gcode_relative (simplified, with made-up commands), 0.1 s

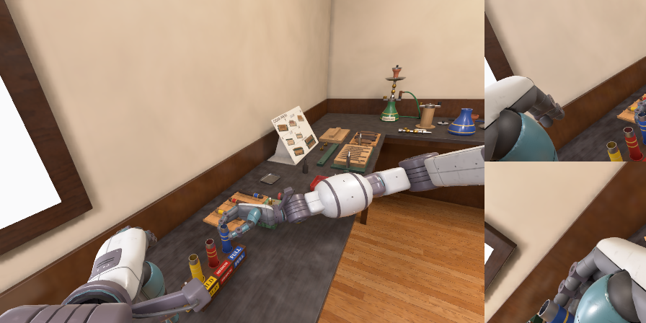R 748 -49 112, 6 99 -9, 100 -6 1, 21, tips 22 37 153, 33 79 155, 9 78 154. L 647 228 265, 27 -37 -89, -86 32 -40, 119, tips 22 14 152, 30 -130 154, 6 -130 154. Base. Camera 327 346 592, 59 -70 -40, -79 -61 -10

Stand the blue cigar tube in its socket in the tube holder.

T1 G91 G1 X0.1 Y0.0 Z-1.5 A0.0 B-0.2 C0.0 S6.2
T1 M100 (thumb) -0.5 -3.2 1.1
T1 M100 (index) 0.6 1.9 0.6
T1 M100 (middle) 0.1 1.7 0.7
